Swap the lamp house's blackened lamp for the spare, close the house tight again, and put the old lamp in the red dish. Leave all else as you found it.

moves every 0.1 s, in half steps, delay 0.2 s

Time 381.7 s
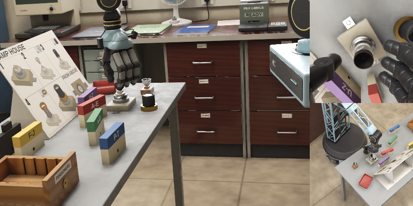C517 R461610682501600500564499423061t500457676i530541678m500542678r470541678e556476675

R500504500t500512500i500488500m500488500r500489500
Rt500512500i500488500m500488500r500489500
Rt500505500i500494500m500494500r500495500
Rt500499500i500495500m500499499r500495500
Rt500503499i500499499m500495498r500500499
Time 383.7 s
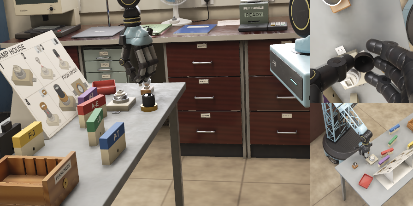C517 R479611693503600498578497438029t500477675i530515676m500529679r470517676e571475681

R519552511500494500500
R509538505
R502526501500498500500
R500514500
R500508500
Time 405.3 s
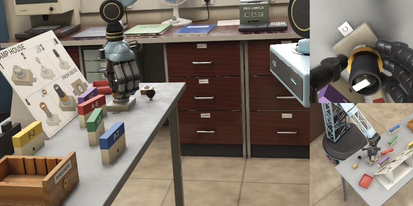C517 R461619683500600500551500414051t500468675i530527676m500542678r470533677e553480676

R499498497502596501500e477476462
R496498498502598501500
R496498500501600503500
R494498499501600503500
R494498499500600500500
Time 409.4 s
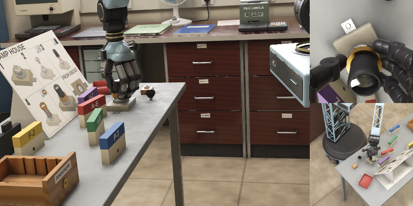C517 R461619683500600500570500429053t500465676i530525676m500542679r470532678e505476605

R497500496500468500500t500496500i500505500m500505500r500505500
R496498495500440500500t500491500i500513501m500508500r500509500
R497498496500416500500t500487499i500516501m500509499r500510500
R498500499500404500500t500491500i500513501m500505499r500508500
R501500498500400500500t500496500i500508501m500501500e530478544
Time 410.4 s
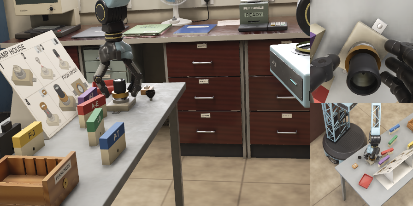C517 R460619682500600500594500533073t500453676i530544678m500550678r470545678e514469618

R503498499500394500500m500497500
R503500499500396500500
R503500499500396500500e536492552
R504500502500396500500
R504498502498396499500
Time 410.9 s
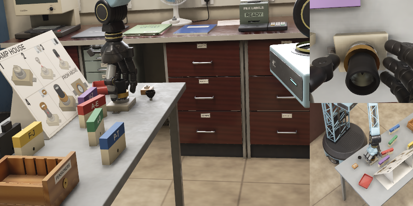C517 R461620682500600501525499597070t500453676i530544678m500546678r470545678e521466628

R502498501498396499500
R502500501500396500500
R503500504500396500500
R504500502500394500500
R501500503500394500500
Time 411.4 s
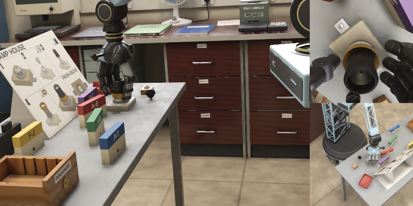C517 R461620682500600501435500576069t500453676i530544678m500546678r470545678e529466641

R501500503500396500500
R501500503498396499500
R501500503498396499500e531516551
R499500502500398500500
R498500504500400500500
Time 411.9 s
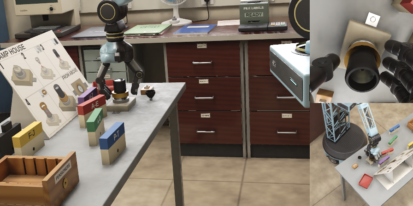C517 R462619682500600500401500488069t500453676i530544678m500546678r470545678e537467652

R499500502500400500500
R499500502500400500500e529522546
R499500502500400500500
R497500501500402500500
R497500501500404500500
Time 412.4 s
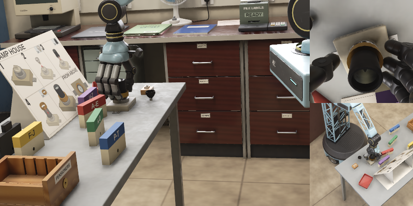C517 R461619683500600500451500413069t500453676i530544678m500546678r470545678e545472664

R498500499500406500500
R498500499500404500500e524528539
R498500499502404501500
R500502500502404501500
R499500497500410500500e520530534
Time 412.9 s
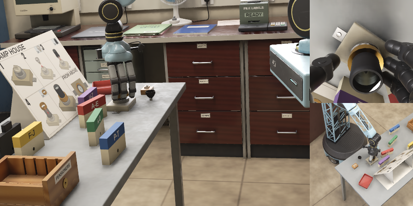C517 R461619683500600500538500407069t500453676i530544678m500546678r470545678e551478674

R498500499501416498500
R500500500500438500500
R499500497500470500500
hold
hold
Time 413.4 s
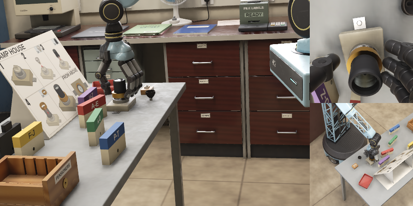C517 R460620683500600500592500460069t500453676i530544678m500546678r470545678e556485682

hold
Rt500503500i500497500m500496500r500497500
R500500500500502500500t500507500i500493500m500493500r500493500
Rt500510500i500490500m500490500r500490500
Rt500512500i500488500m500499500r500489500
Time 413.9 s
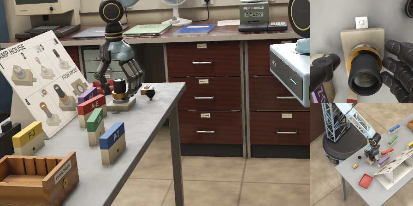C517 R460619683500600500593500463066t500454676i530543678m500544678r470544678e557485682

Rt500512500i500489500m500501500r500488500
R500500500500506500500t500500499i500501500m500498500r500501500
R500500500500532500500t500503499i500502500m500493499r500501500
R502500501500560500500t500509496i500499498m500489498r500498498e491486484
R500500500500582500500t500513496i500495498m500489498r500494498
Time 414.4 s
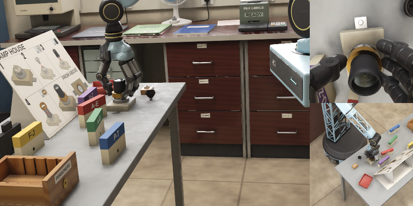C517 R460620683500600500591500459055t500464676i530532678m500542679r470534678e556485682

R500500500499592502500
R500498500499596502500t500514497i500494499m500485498r500491499
R501498498500596500500m500484498
R498498499500598500500i500496500m500483498
R496498498502598501500m500483497r500491498
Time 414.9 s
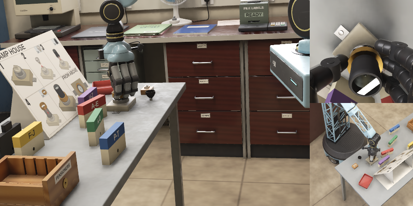C517 R462620683500600500535500406051t500468674i530527676m500542678r470533678e552479675

R496498498502596501500e475476463
R496500498502598501500
R496500500499600502500
R494498499501602503500
R493498501502602501500
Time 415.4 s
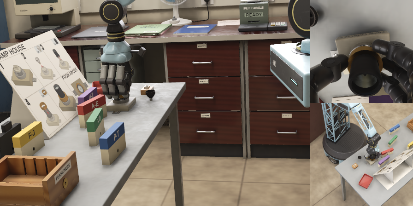C517 R463620682500600500449500414051t500468675i530524676m500542678r470532678e546472665

R491498500500602500500
R490500501500602500500
R491500504502602501500r500495499
R491500504502604501500
R493500505501606503500e473494462
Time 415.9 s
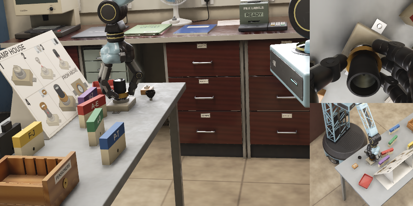C517 R462620681501600499401501489051t500466675i530524676m500540678r470530677e538468653

R493500508501606503500m500487498e475496463
R493500508502606501500e472498459
R493500508502606501500
R495500509502606501500
R495500509502606501500
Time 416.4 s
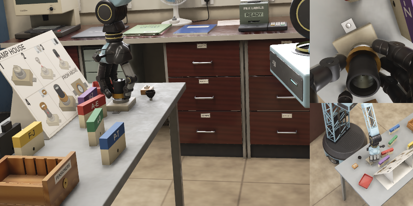C517 R461620680500600499435501576051t500465675i530524676m500539678r470530677e530466642

R497500510502606501500
R499500511502606501500
R500500509500606500500
R500500509501606498500t500517495r500497499
R502502508501606498500
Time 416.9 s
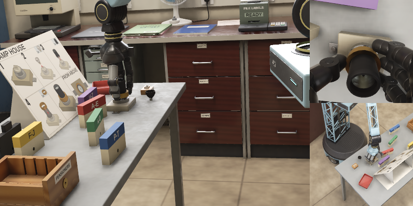C517 R460620681499600499526501597051t500465675i530524676m500539679r470530677e522466631

R502502508501606498500
R503500506501606498500e472512459
R503500506501604498500
R504502505501602498500
R505502503500602500500
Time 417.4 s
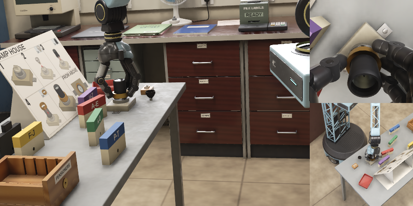C517 R460620683500600500594500533051t500466675i530524676m500540679r470531677e514469620

R505502503500602500500
R506502501501596498500
R504502500501586498500
R503502499500566500500t500515496m500485497r500495499
R503502499500534500500
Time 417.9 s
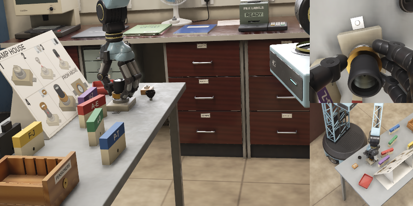C517 R461620683500600500584500445051t500467675i530524676m500541679r470531677e507474609

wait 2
Rt500512497m500488498r500496499
R501500498500498500500t500504499m500495499r500498500
Rt500499500m500501500r500501500
Ri500501500
Ri500502500m500501500r500501500
R498502499500494500500t500499500m500501500r500501500
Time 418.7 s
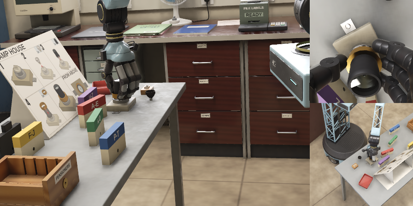C517 R461620683500600500570500428053t500465675i530524676m500542679r470532678e505476606

R496500498500468500500t500498500i500503500m500503500r500503500
R496500495500438500500t500493500i500509501m500506500r500508500
R496498495500416500500t500488500i500516501m500508499r500511500
R499500497500404500500i500516501
R498500499500400500500t500494501i500511501m500502500
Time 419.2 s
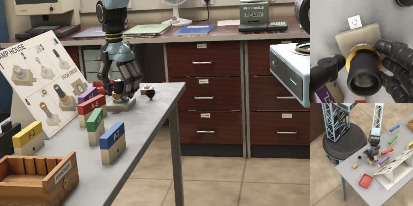C517 R461620683500600500588500453062t500461675i530531677m500546679r470537678e506475608

R500498500500400500500m500499500e532478545
R501498498500398500500m500498500
R501498498499396502500i500501500m500497500
R502500496499396502500m500497500
R503500499500396500500m500497500
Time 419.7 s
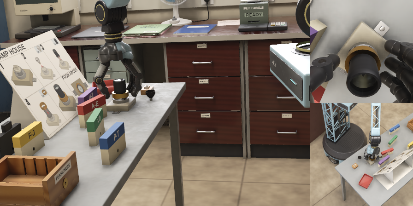C517 R460620682500600500590500543073t500453676i530544678m500549678r470544678e514470618

R503498499500396500500m500497500
R501498498500396500500
R503500499500396500500
R502500501500396500500
R502500501500394500500e536496552
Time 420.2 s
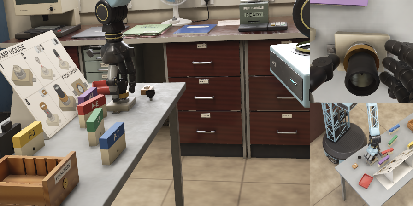C517 R461620682500600500516500599069t500453676i530545678m500545678r470544678e521467629

R504498502500394500500
R504498502500396500500
R502500501498396499500
R502500501498396499500
R503500504500396500500
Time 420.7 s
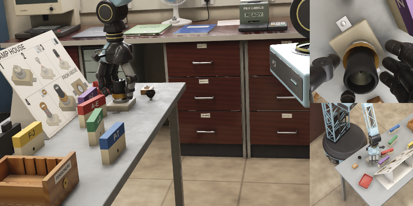C517 R461620682500600501427499569069t500453676i530545678m500545678r470544678e530466641

R501500503500396500500
R499500502500396500500
R501502503500396500500
R501500503500396500500e532516550
R499500502500398500500
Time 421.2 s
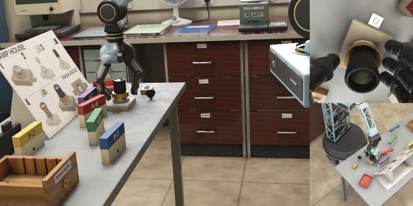C517 R461620683500600500402500479069t500453676i530545678m500545678r470544678e537468652

R498500504500400500500
R499500502501400498500
R497498501501402498500
R497500501500404500500e529526543
R497502501500404500500
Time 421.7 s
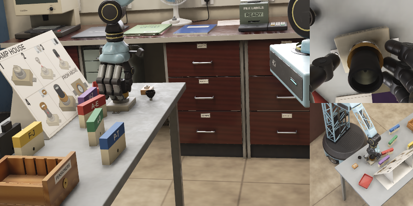C517 R461620683500600501460500408069t500453676i530545678m500545678r470544678e545472664

R500500500500404500500
R498500499500404500500
R498500499500404500500
R498502499500406500500e523532538
R498500499501410498500
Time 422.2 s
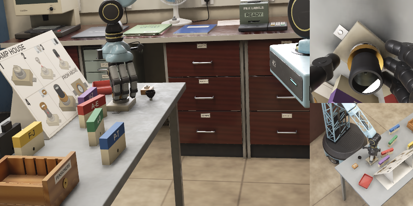C517 R461620683500600500546500411069t500453676i530545678m500545678r470544678e552478674

R500500500501416498500
R498500499500438500500
R501500498500470500500
hold
hold
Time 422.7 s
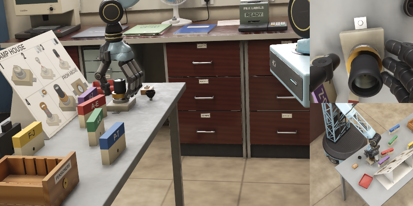C517 R460620683500600500593500462069t500453676i530545678m500545678r470544678e556485682

hold
Rt500504500i500497500m500496500r500497500
Rt500507500i500493500m500493500r500493500
Rt500510500i500490500m500490500r500490500
Rt500511500i500489500m500500499r500489500
Rt500512500i500488500m500501500r500489500
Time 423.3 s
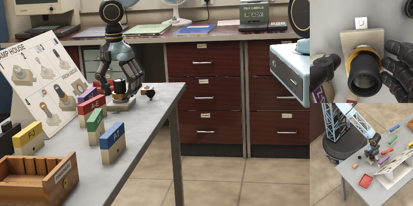C517 R460620683500600500593500463064t500455676i530542678m500542678r470542678e556485682

R498500499500506500500t500513500i500488500r500489500
R500500500500534500500t500501500i500488500r500501500e496496495
R502500501499564502500t500508497i500499499m500494499r500496499
R502502501499584502500t500517494i500498498m500488498r500490497
R502500501500592500500t500525491i500495497m500484497r500485496
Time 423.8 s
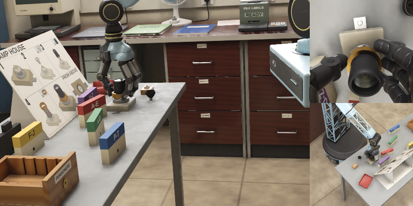C517 R460620683500600500589500454053t500466677i530525678m500543678r470533679e556485681

R500500500500594500500r500485496
R501500498500596500500t500524492i500494498m500482497r500483496
R501498498500596500500m500481497
R499498497502596501500
R496498498502596501500t500523492e476476461
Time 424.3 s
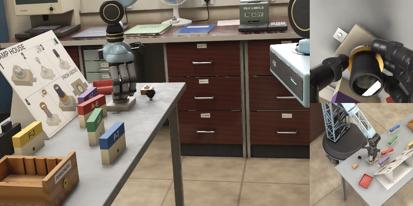C517 R462620683500600500526500403050t500469675i530522676m500543678r470533678e551478673

R496498498502598501500
R494498499500598500500
R494500499502600501500
R491500500502600501500
R491498500502600501500
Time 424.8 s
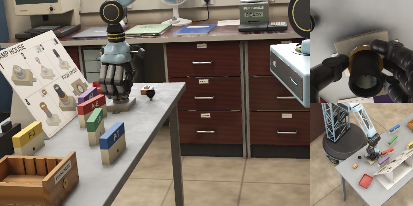C517 R463620682500600500441500419050t500469675i530522676m500543678r470532678e545471663

R490500501502602501500
R489500503502604501500
R491500504500606500500e471494461
R490500506499606502500i500498499m500484497r500486496e474496465
R492500507502604501500e471496461
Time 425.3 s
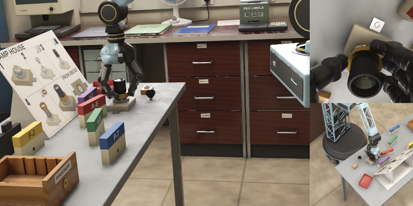C517 R462620681500600500400500500050t500467676i530521676m500541678r470530678e536467651

R492500507502604501500e469496458
R492500510502604501500
R494500511502604501500
R494500511502604501500
R496500511502606501500
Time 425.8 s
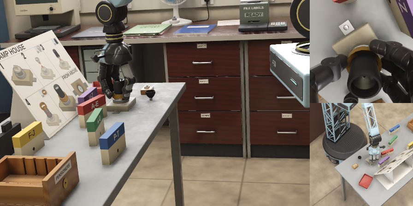C517 R461620680500600499443500582050t500467676i530520675m500541678r470530678e528466640

R499500511500606500500
R499500511500604500500
R500500512500604500500
R501500510503604499500
R502500508501604498500t500526491i500499500e472512459
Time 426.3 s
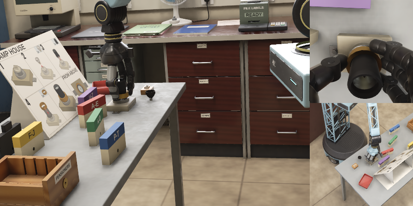C517 R460620681500600499535501594050t500467676i530520675m500541678r470530678e520467629

R504500509501596498500
R505500507500586500500
R504500505500566500500
R504500505501548498500
R504500505501538498500
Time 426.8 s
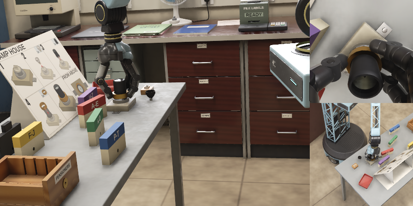C517 R460620683499600500595501530050t500467676i530521676m500541678r470530678e513470619

R505500503500534500500
R505500503500534500500
R504500502500534500500
R504500502500534500500
R504500502500536500500
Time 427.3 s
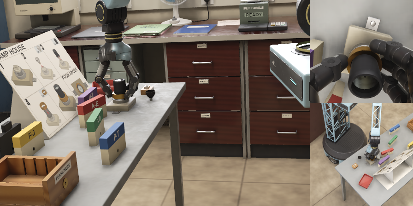C517 R460620683499600500600501492050t500467676i530521676m500541678r470531678e510472614

R504500500500536500500
R504500500500536500500
R504500500498534499500
R503500499498534499500
R503500499500528500500
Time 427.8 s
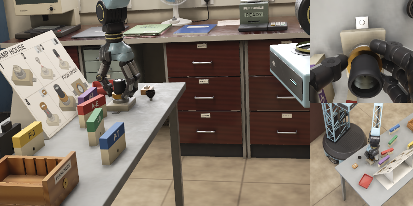C517 R460620683499600500592501461050t500468676i530521676m500541678r470531678e508474610

R503500499500520500500
R500500500500496500500
hold
hold
R501500498500500500500
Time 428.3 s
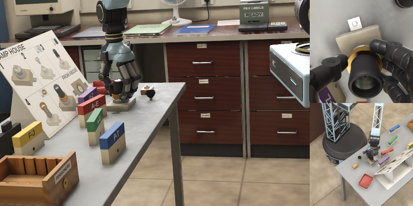C517 R461620684500600500585500447050t500468675i530521676m500542678r470531678e506475609

hold
Rt500516495i500499500m500488498r500490497
Rt500504499m500497500r500498500
Rt500499500i500501500m500501500r500501500
hold
R500500500i500502500m500501500r500501500
Rt500500499i500502500m500501500r500501500
Rt500497500i500505500m500504500r500504500
Rt500491500i500513501m500508500r500509500
Rt500486500i500519502m500510500r500512500
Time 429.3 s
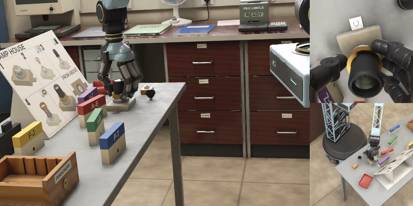C517 R461620684500600500586500448055t500465676i530523676m500544678r470533678e506475609

Rt500487500i500519502m500511500r500511500
R500496500t500488500i500517501m500511500r500511500
R500490500t500491500i500512500m500508500r500508500
R500478500m500504500
R500460500m500501500
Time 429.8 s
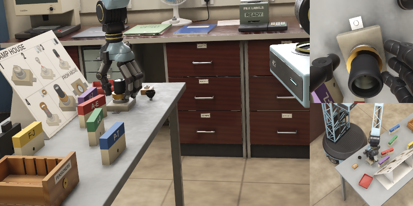C517 R461620683500600500586500448082t500451676i530545678m500557678r470547678e507475609

R502446501m500499500
R506436501m500498499
R514440508m500497499
R528454515500496500500m500497500
R547476526500494500500m500497500
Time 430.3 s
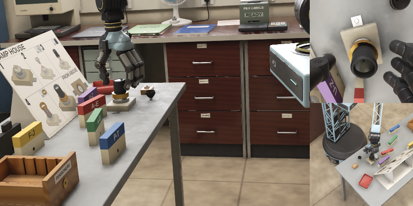C517 R461609684500600500586500448090t500446676i530552678m500560678r470552678e511469606

R568498538500492500500m500497500
R582518543498492499500m500497500
R578530541498490499500m500497500
R563538535500490500500m500497500
R543544521500492500500
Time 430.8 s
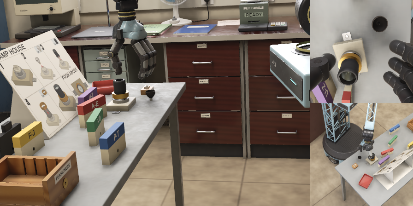C517 R475604691500600500588500453086t500446676i530552678m500555678r470552678e517463611

R525542514501492498500
R511534506
R504520502500498500500
R503510499
hold
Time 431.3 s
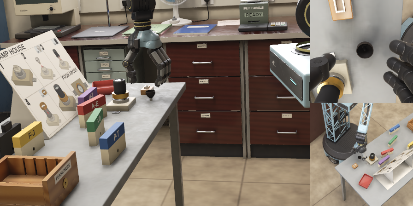C517 R485615697500600500592500460084t500446676i530552678m500553678r470552678e518466619

hold
hold
R500512500t500503500i500497500m500497500r500498499
R502528501t500506500i500494500m500494500r500494499
R502536501t500509500i500491500m500491500r500491500
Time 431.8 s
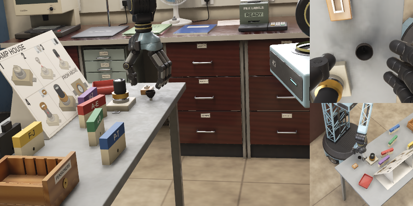C517 R486616697500600499592500460084t500446676i530552678m500553678r470552678e517466620

R502534501502498501500t500511500i500489500m500489500r500489500
R502524501t500512500i500488500m500489500r500489500
R502516501t500512500i500488500m500488500r500489500
R500506500t500512500i500488500m500488500r500489500
Rt500512500i500489500m500488500r500488500
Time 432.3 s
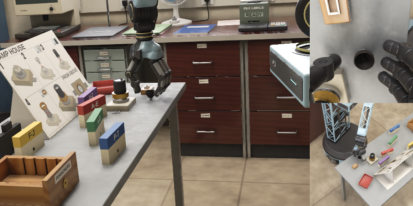C517 R486624697500600500592500461061t500457676i530540678m500541678r470540678e515470623

Rt500512500i500489500m500489500r500488500
Rt500505500i500499500m500498500r500498500
Rt500503499i500499500m500499500r500499500
Rt500506498i500498499m500496499r500499499
Rt500510497i500494499m500493498r500496499
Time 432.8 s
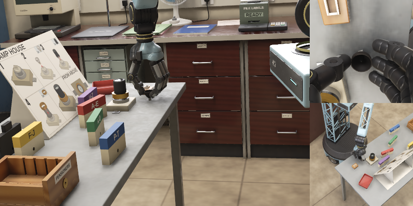C517 R486625697500600500592500461032t500471676i530525678m500527678r470525678e515470623

Rt500509497
R500496500t500509497i500495499m500490497r500495499
R500490500t500508498m500489497
R500478500m500488497
R499466502
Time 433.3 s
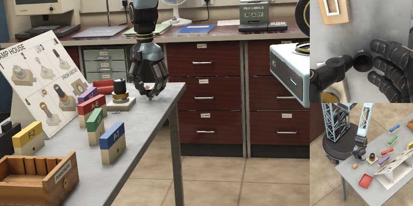C517 R486624697500600500592500461030t500475675i530520677m500528678r470522677e515470623

R491454509502492501500i500499500r500499500
R478450520503478504500t500508498m500487497
R456456538505460507500
R441466554509444512500
R425476570513428514500
